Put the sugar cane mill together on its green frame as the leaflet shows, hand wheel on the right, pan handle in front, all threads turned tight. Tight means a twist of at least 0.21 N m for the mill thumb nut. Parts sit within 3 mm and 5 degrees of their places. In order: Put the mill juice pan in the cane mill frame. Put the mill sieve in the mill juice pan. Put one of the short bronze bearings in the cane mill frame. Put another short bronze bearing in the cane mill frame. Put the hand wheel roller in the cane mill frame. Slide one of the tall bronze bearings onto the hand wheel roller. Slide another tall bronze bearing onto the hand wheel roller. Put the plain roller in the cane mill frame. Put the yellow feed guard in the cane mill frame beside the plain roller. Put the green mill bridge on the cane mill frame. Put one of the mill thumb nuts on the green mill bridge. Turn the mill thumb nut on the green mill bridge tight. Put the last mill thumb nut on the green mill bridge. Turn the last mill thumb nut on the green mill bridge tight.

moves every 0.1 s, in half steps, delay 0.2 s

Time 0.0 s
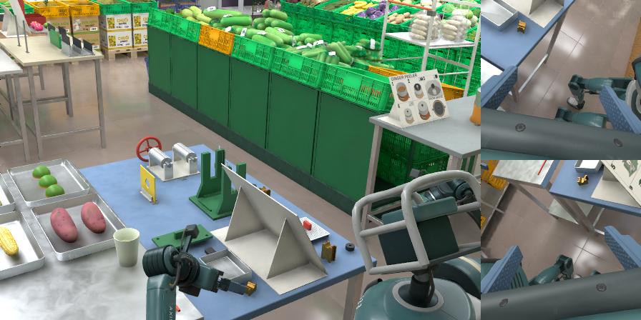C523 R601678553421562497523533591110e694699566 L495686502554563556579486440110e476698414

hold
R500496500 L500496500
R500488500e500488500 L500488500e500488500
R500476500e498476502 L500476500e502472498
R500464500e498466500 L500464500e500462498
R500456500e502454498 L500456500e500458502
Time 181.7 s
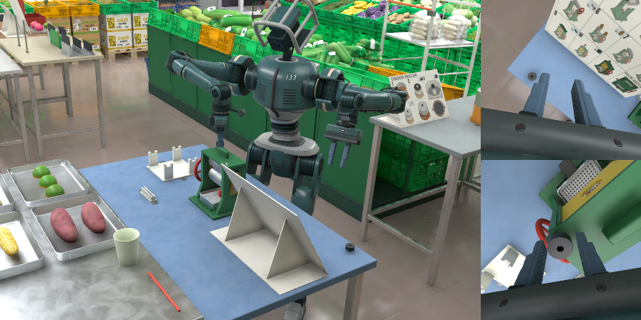C523 R485697741500600500518500402040e436628796 L582675649479591463413500549031e644640723

R500500500500386500500e500506498
R500500500500384500500
R502500500500384500500
R500500500500386500500
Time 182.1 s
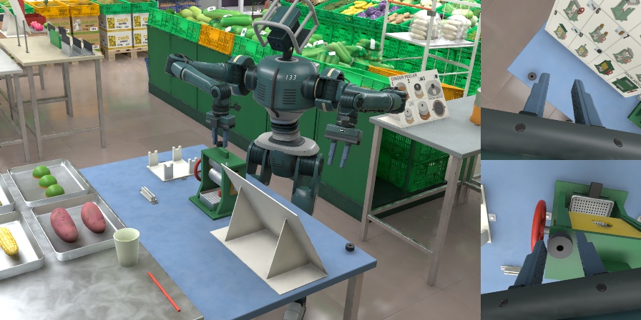C523 R485697741500600500588500452040e435631797 L582675649479591463413500549031e644640723

R498500500500384502500
R500500500500392502480e500506498
R502500500502432500500
R500500500
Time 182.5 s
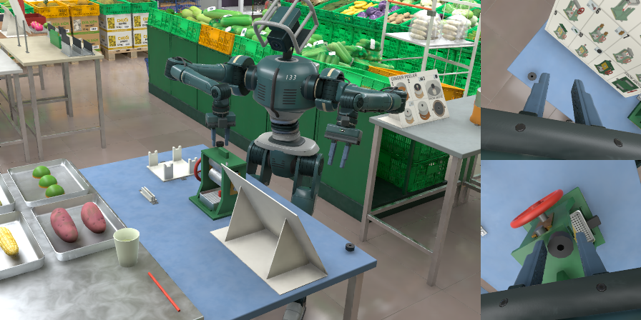C523 R485697741500600500593500537040e434635796 L582675649479591463413500549031e644640723

R500500500500498500500
hold
hold
R500500500500550500500
R502500500500598500500
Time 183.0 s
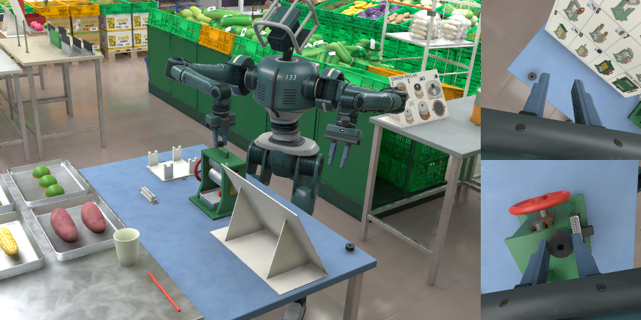C523 R485697741500600500584500554030e435635796 L582675649479591463413500549031e644640723

R502500500500614500500e502486502
R502500500500616500500
R502500500500616500500
R502500500498616500500e504482502
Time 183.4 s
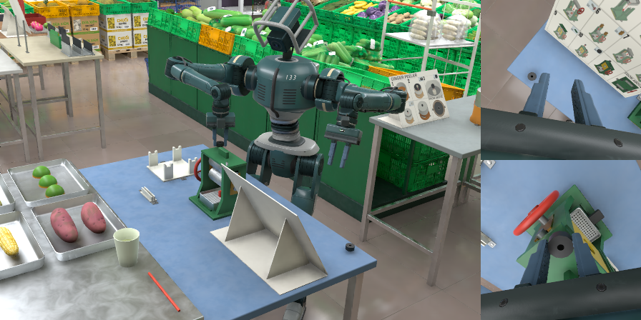C523 R485697741500600501600500499030e435633796 L582675649479591463413501549031e644640723

R502500500500616500500
R504500500500616500500
R504500500500616500500
R504500500500616500500e506482500
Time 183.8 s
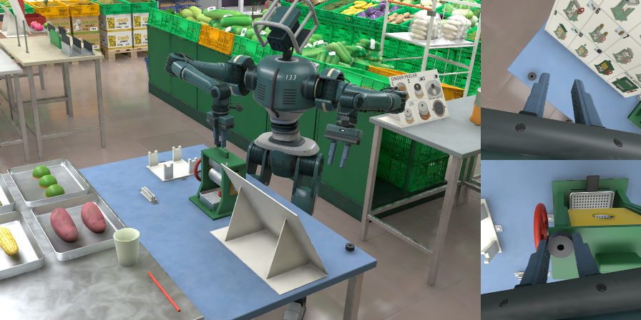C523 R484697741500600501562501422030e436630796 L582675649479591463413501549031e644640723

R504500498500616500500
R504500498500616500500
R504500498498616500500
R504500498498616500500e508480500
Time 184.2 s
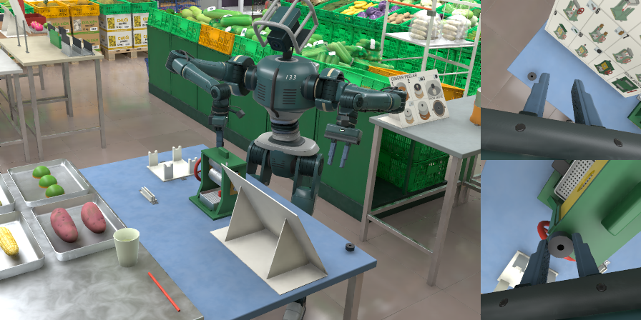C523 R484697741500600501478501402030e437627797 L582675650479591463413501549031e644640723

R504500496498616500500
R504500496498614500500
R504500496498616500500e512478498
R504500496498616500500
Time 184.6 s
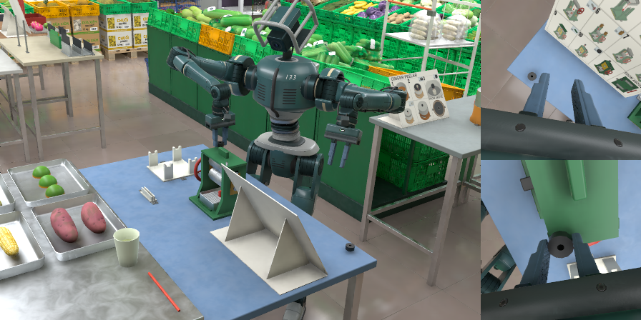C523 R484697741500600501411500455030e438624797 L582675650479591463413501549031e644640723

R504500496498614500500
R502500496500614500500e516476497
R502500496500616500500
R502500496498616500500
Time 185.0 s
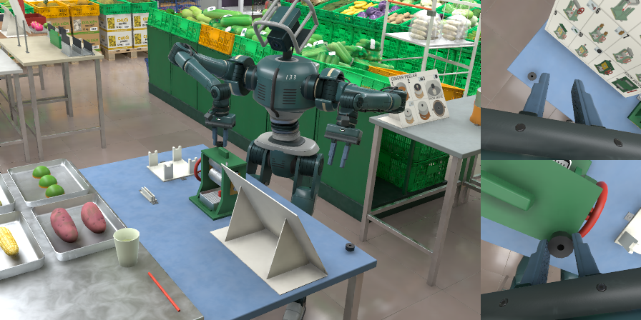C523 R485697741500600501409500541030e440619797 L582675650479591463413501549031e644640723

R502500496500614500500
R502500496500614500500e522470495
R502500496500616500500
R502500496500608500510
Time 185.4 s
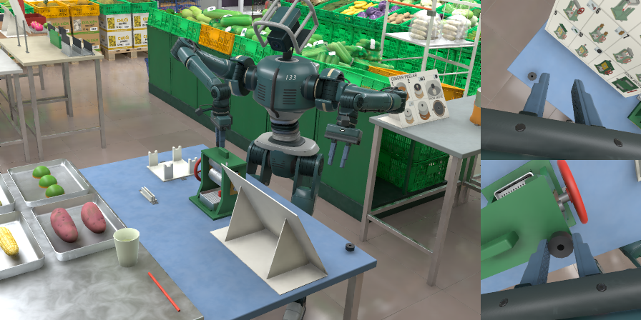C523 R485697741500600501474499597030e443614797 L582675650479591463413501549031e644640723

R502500498500566500500
R500500500
R500500500500504500500
hold
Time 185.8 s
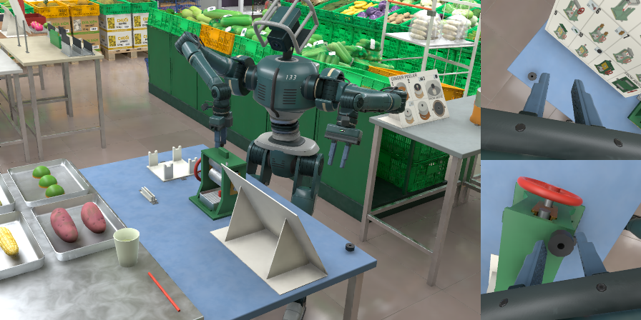C523 R485697741500600501544499590040e447609796 L582675649479591463413500549031e644640723

hold
R500500500500450500500
R500500500500400500500
R498500502500384500500
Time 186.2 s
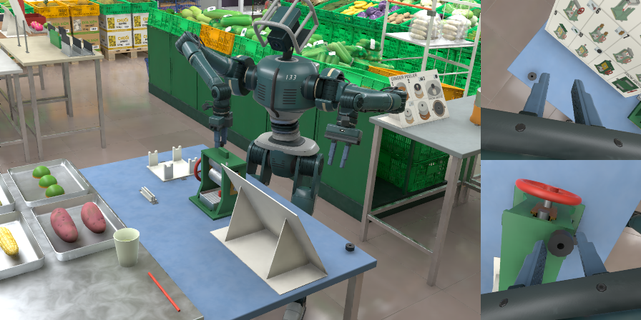C523 R485697741500600501546499589040e447609796 L582675649479591463413500549031e644640723

R498500500500386500500
R500500500500384500500e486522500
R500500500500384500500
R500500500500386500500
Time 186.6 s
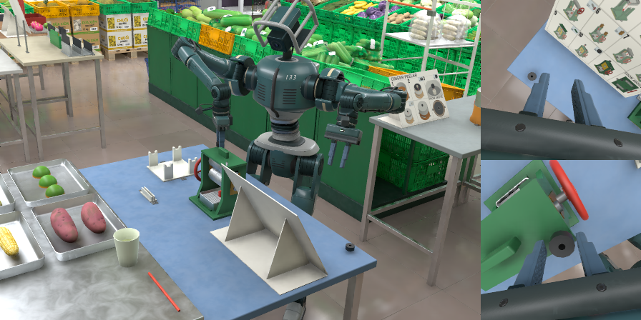C523 R485697741500600501467499594040e443615797 L582675649479591463413500549031e644640723

R500502500498386500500
R500502500500386500500e490518500
R500500500500386500500
R500500500500384500500
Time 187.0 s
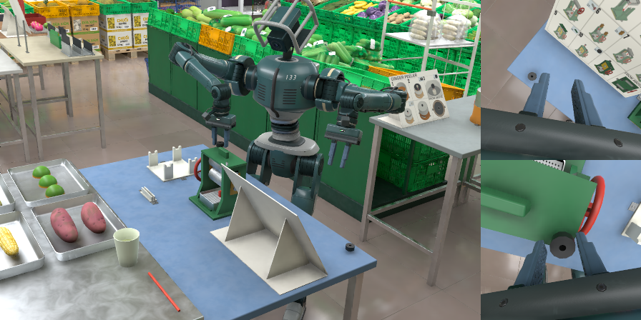C523 R485697741500600500406500534040e440620797 L582675649479591463413500549031e644640723

R500502502500384500500
R500500500500384500500e494514500
R498500500500386500500
R500500500500384500500
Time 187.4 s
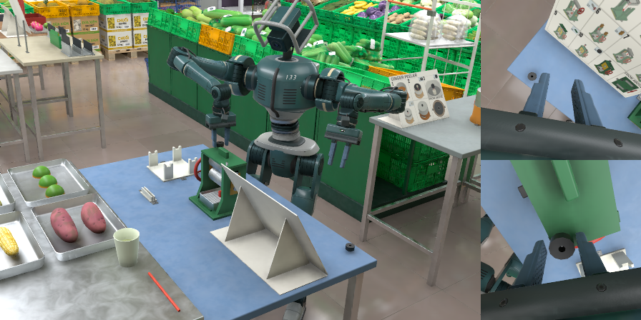C523 R485697741500600500414500449040e438625796 L582675649479591463413500549031e644640723

R500500500500384500500
R500500500500386500500e496510500
R500500500500384500500
R500500500500384500500
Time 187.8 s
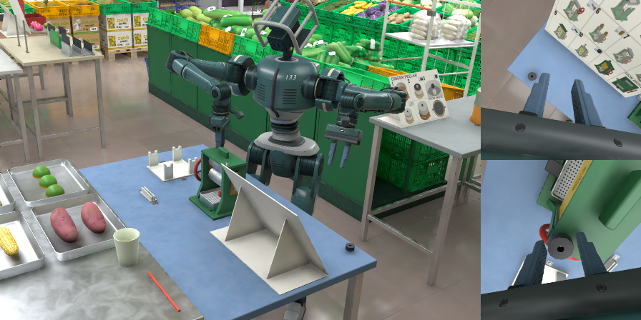C523 R485697741500600500485500401040e436628796 L582675649479591463413500549031e644640723

R500502500500386500500
R500500500500386500500e498510500
R500500500500384500500
R500500500500384500500
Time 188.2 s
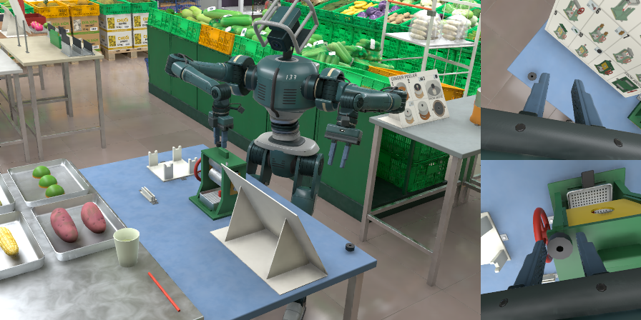C523 R485697741500600500567500426040e435632796 L582675649479591463413500549031e644640723

R500500500500386500500e498510498
R500500500500384500500
R500500500500392502480
R500502500500434502500
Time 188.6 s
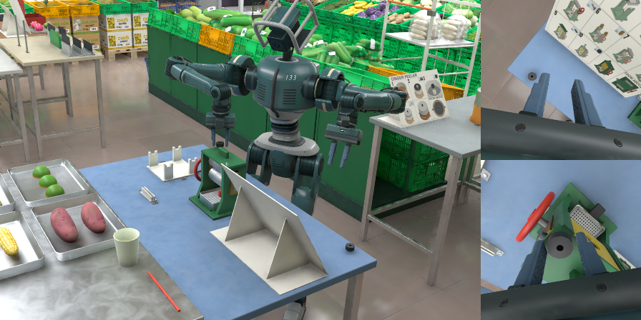C523 R485697741500600500600500505040e435634796 L582675649479591463413500549031e644640723

R500500500500478500500
hold
R500502500500500500500
hold
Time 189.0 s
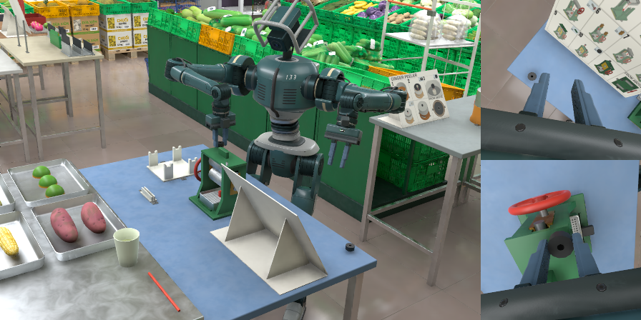C523 R485697741500600500584500554031e434636796 L582675649479591463413500549031e644640723

hold
R500502500500550500500e502492500
R500502500500598500500
R502502500500614500500e504486500
R502502500500616500500
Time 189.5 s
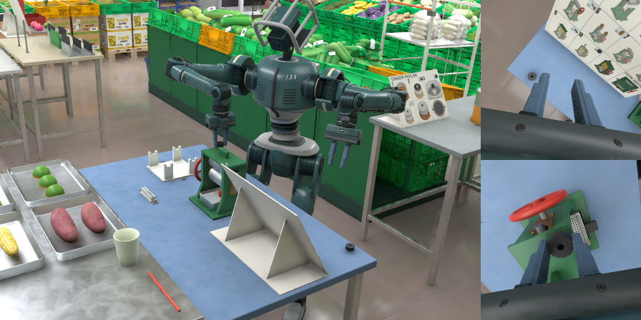C523 R485697741500600500595500530030e434635796 L582675649479591463413500549031e644640723

R502502500500614500500
R502502500500616500500e504486500
R502502500500616500500
R504502500500614500500
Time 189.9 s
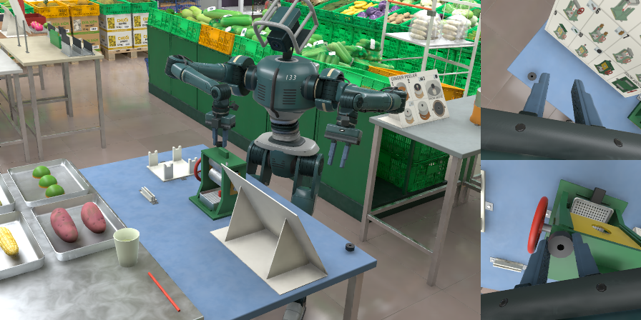C523 R485697741500600500584501446030e435633796 L582675649479591463413501549031e644640723

R504500500500616500500e504484500
R504500500500616500500
R504500498498616500500
R504500498498616500500e508482500
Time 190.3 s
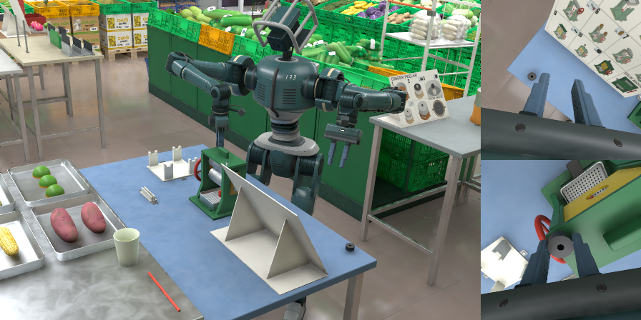C523 R484697741500600501511501401030e436629796 L582675649479591463413501550031e644640723

R504500498498616500500
R504500498498616500500
R504500496498616500500e508480498
R504500496498616500500
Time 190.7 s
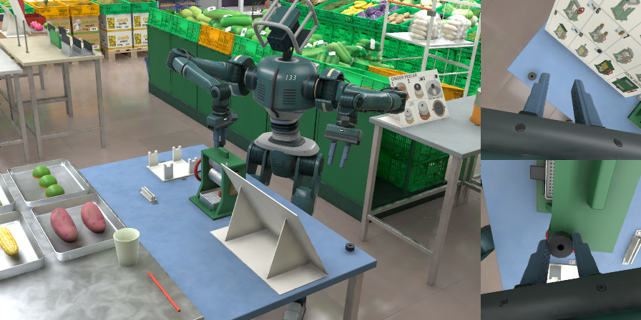C523 R484697741499600501430500428030e437626797 L582675650479591463413501549031e644640723

R504500496498616500500
R504500496498614500500e512478500
R504500496498616500500
R502500496498616500500
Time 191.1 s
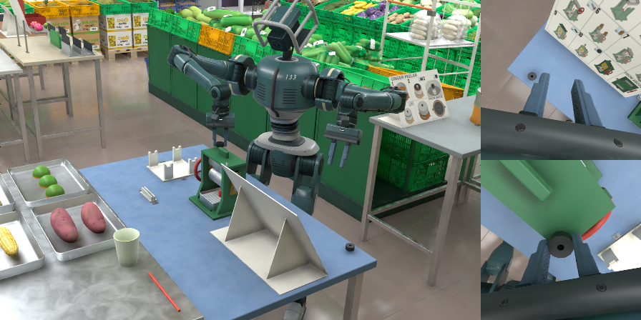C523 R485697741500600501400500508030e439622796 L582675650479591463413501549031e644640723

R502500496498616500500e516474497
R502500496498616500500
R502500496498616500500
R502500496500616500500
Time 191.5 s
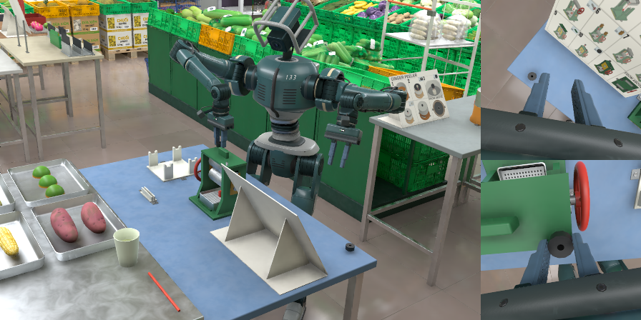C523 R485697741500600501444500583030e441617797 L582675650479591463413500549031e644640723

R502500496500616500500
R502500496500608500510e524470497
R502500498500568500500
R502500498500524500500
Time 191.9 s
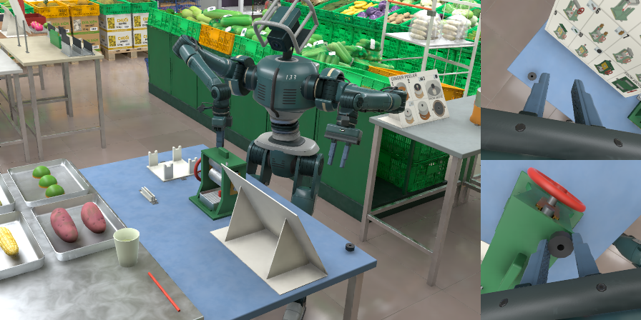C523 R485698741500600501527499596030e445612796 L582675650479591463413501549031e644640723

R500500500
hold
hold
hold
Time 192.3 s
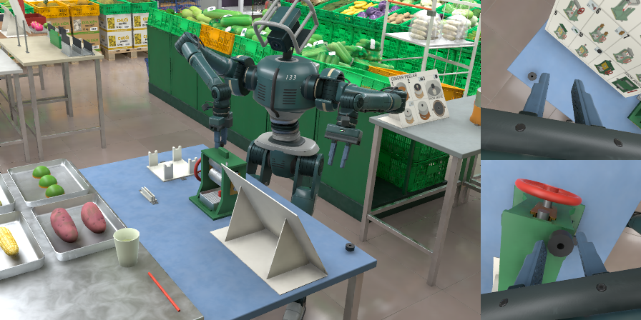C523 R485698741500600501546499589040e447609796 L582675649479591463413500549031e644640723

R500500500500452500500
R500500500500404500500
R498500500500386500500
R498500500500386500500
R500500500500386500500
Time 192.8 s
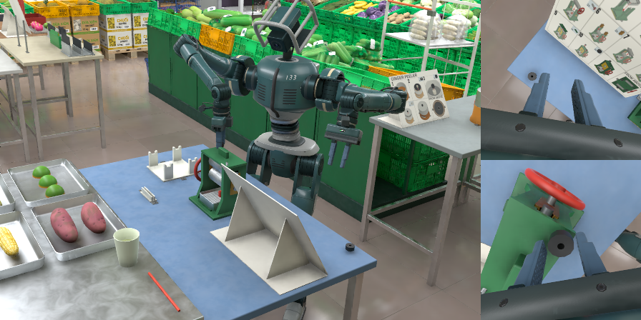C523 R485697741500600501512499599040e445612796 L582675649479591463413500549031e644640723

R500500500498386500500e488520500
R500502500498386500500
R500502502500386502500
R500500500500388502500
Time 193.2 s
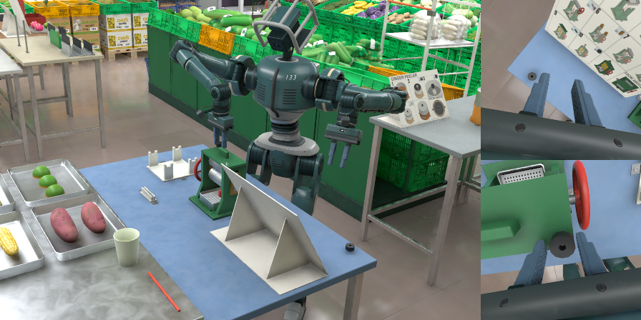C523 R485697741500600500431500573040e441618797 L582675649479591463413500549031e644640723

R500500500500386500500e492516500
R500500500500386500500
R500500500500388500500
R500500500500388500500
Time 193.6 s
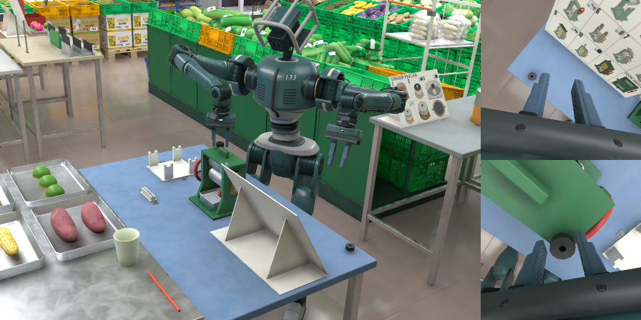C523 R485698741500600500400500493040e439622796 L582675649479591463413500549031e644640723

R500500500502386500500e494514500
R500500500500386500500
R500500500500386500500
R500500500500386500500
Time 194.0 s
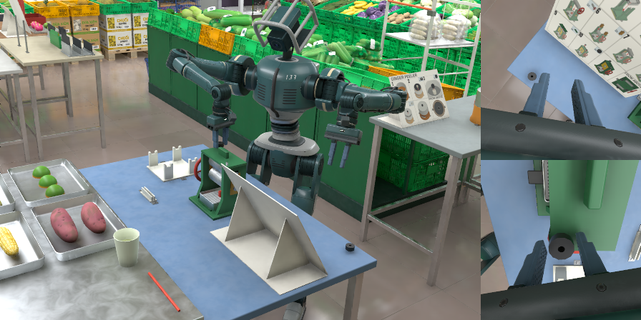C523 R485697741500600500440500420040e437626796 L582675649479591463413500549031e644640723

R500502500500386500500e496512500
R498502500500388500500
R500500500500386500500
R500500500500386500500e498512498
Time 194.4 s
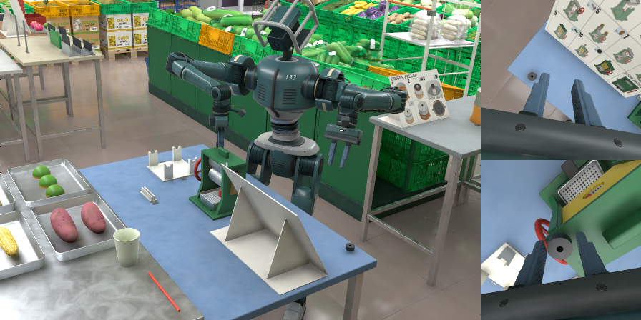C523 R485697741500600500523500403040e436630796 L582675649479591463413500549031e644640723

R500500502500386502500
R500500500500384500500
R500500500502394500480e498506500
R500500500500434500500
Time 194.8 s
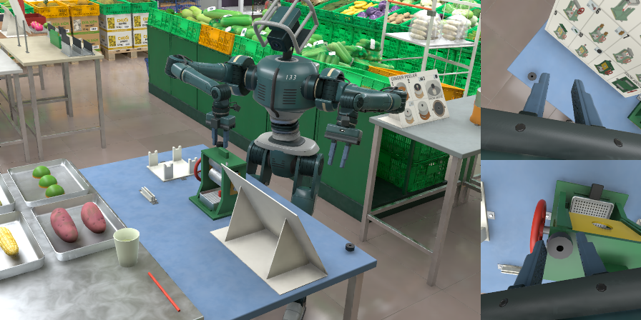C523 R485697741500600500589500455040e435633796 L582675649479591463413500549031e644640723

hold
R502500500500496500500
R502500500
hold
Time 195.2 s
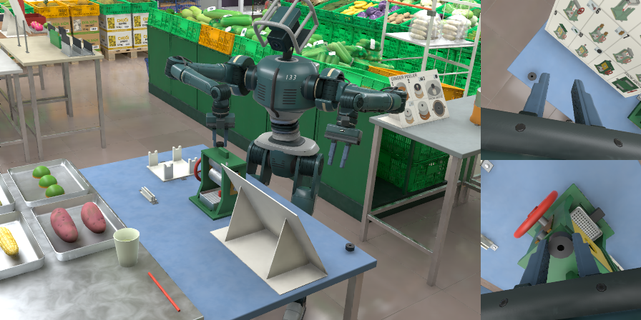C523 R485697741500600500600500505030e435634796 L582675649479591463413500549031e644640723

hold
R502500500500550500500
R502500500500598500500
R502500500500614500500
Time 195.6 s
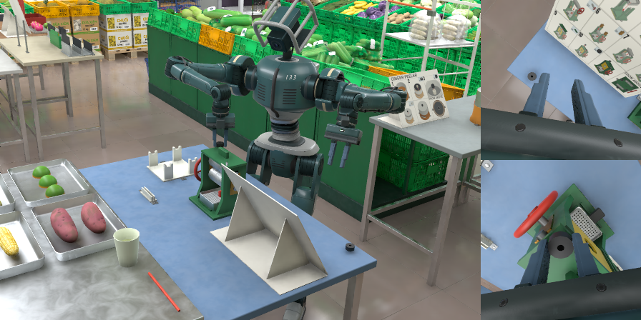C523 R485697741500600500600500500030e435634796 L582675649479591463413500549031e644640723

R502500500500616500500e504486500
R502500500500614500500
R504500500500614500500e506480500
R504500500500616500500
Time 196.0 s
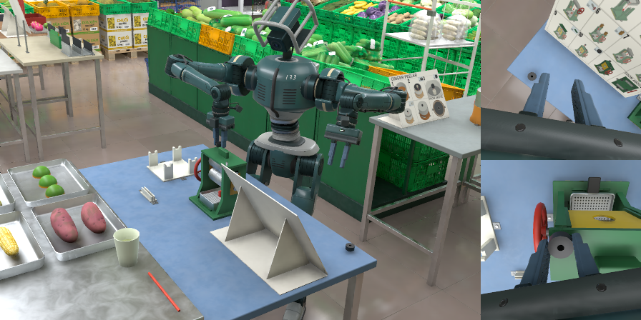C523 R485697741500600500566500425030e435632796 L582675649479591463413501549031e644640723

R504500498500616500500
R504500498500614500500
R504500498500614500500e506482500
R504500498500614500500
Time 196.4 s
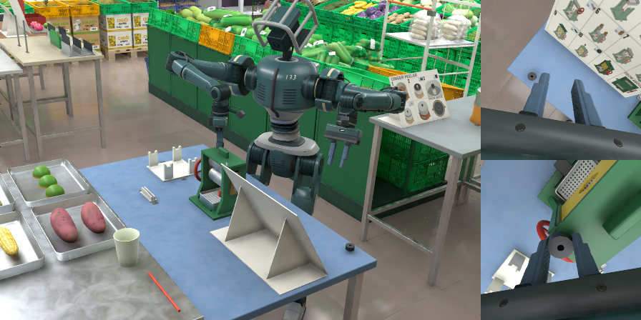C523 R484698741500600501484500401030e436629796 L582675650479591463413501549031e644640723

R504500498498616500500
R504500498498614500500e508480500
R504500496498616500500
R504500496498614500500
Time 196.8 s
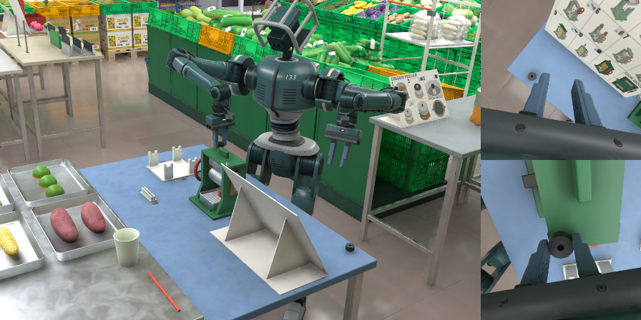C523 R485698741500600501414500448030e437626797 L582675649479591463413501549031e644640723

R504500496498616500500e512478500
R502500496498614500500
R502500496500616500500
R502500496500616500500
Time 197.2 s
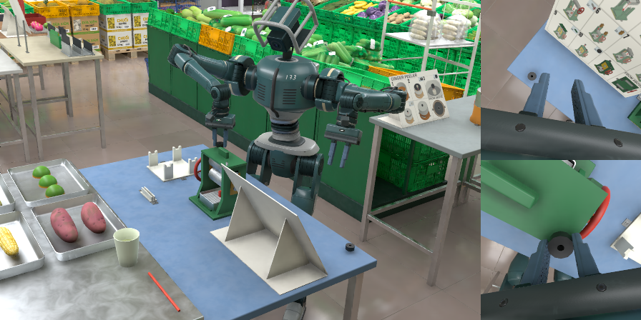C523 R485698741500600501405500532030e439621797 L582675650480591463413501549031e644640723

R502500496500614500500e518472495
R502500496500614500500
R502500496500614500500
R502500496500616500500
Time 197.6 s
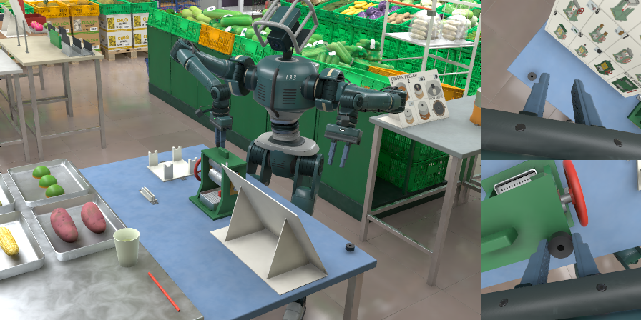C523 R485698741500600501464500593030e442616797 L582675650479591463413501549031e644640723

R502500498500608500510
R502500498500568500500
hold
hold
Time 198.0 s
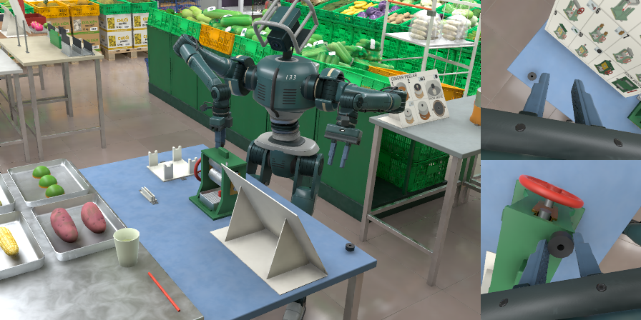C523 R485698741500600500542500591037e445611796 L582675649479591463413500549031e644640723

hold
hold
hold
R500500500500452500500
R500500500500404500500
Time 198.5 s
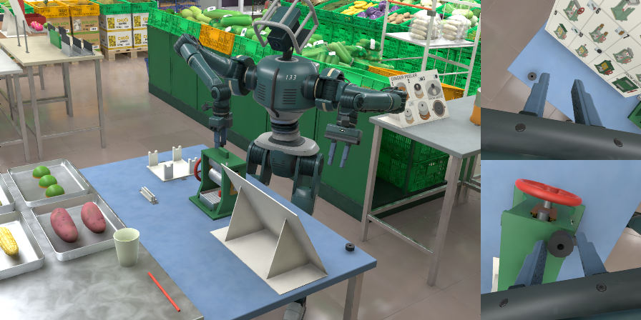C523 R485698741500600500546500589040e446611796 L582675649479591463413500549031e644640723

R500500500500388500500e486520500
R500500500500386500500
R500500500500386500500
R498500500500386500500
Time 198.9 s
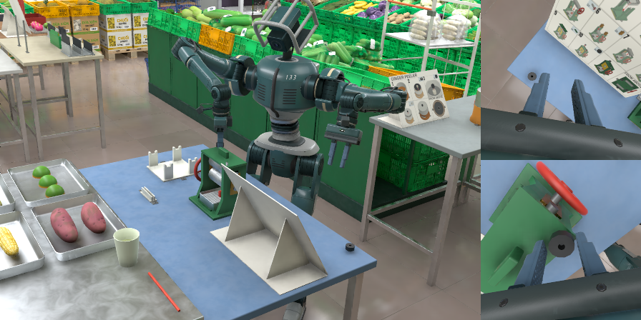C523 R485698741500600501489500599040e443614796 L582675649479591463413500549031e644640723

R498500500500388500500
R500502500500388500500e492516500
R500502500498386500500
R500500500500384500500
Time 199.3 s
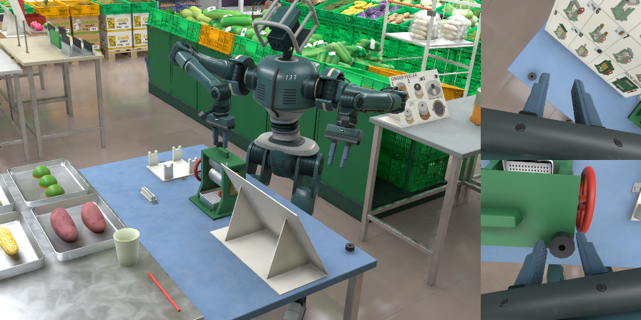C523 R485698741500600501417500556040e440620796 L582675649479591463413500549031e644640723

R500500500500386500500
R500500500500386500500
R500500500500386500500e494512500
R500500500500386500500
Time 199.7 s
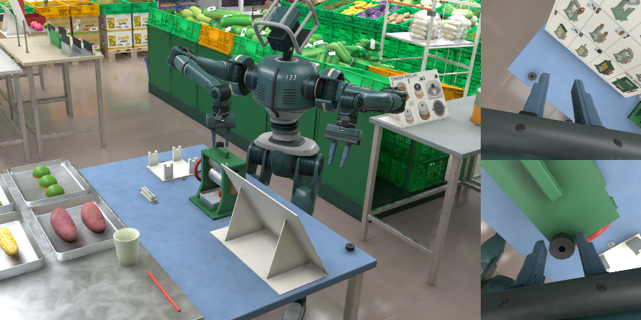C523 R485698741500600500404500472040e438624796 L582675649479591463413500549031e644640723

R500500500500386500500
R500502500500386500500
R500500500500386500500e496512500
R500500500500386500500
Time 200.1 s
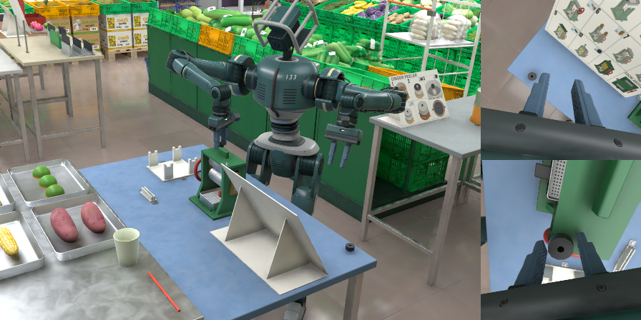C523 R485698741500600500459500409040e436628796 L582675649479591463413500549031e644640723

R500500500500386500500
R500502500500386500500
R500500500500386500500e498508500
R500500502500386500500
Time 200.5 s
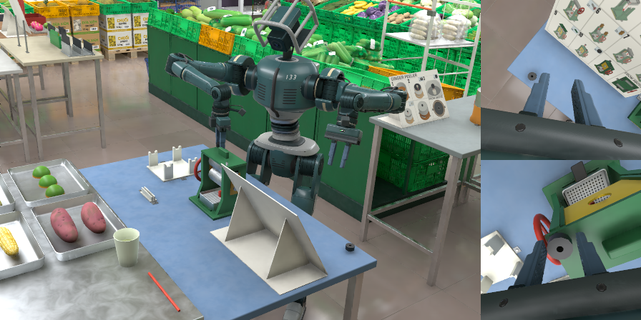C523 R485698741500600500544500410040e435631796 L582675649479591463413500549031e644640723

R500500500500388500500
R500500500500394500480
R500500500500434500500
R500500500500478502500
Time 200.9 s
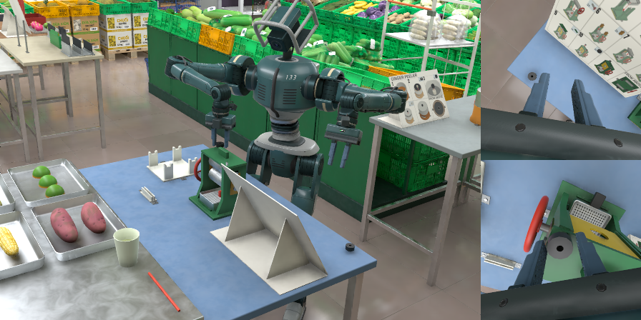C523 R485698741500600500597500476040e435634796 L582675649479591463413500549031e644640723

hold
R502500500500500500500
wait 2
R502500500500546500500e504486500
R502500500500592500500
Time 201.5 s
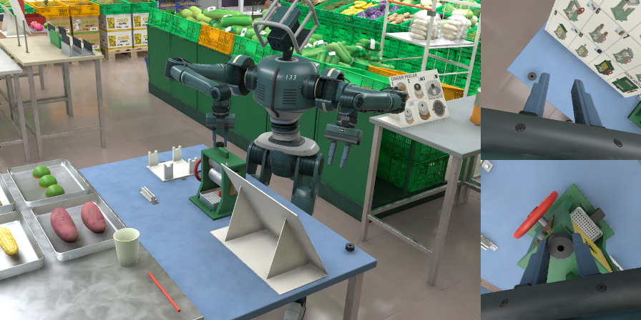C523 R485698741500600500600500505031e434635796 L582675649479591463413500549031e644640723

R502500500500608500500
R502500500500608500500
R502500500500608500500e506484498
R502500498500608500500
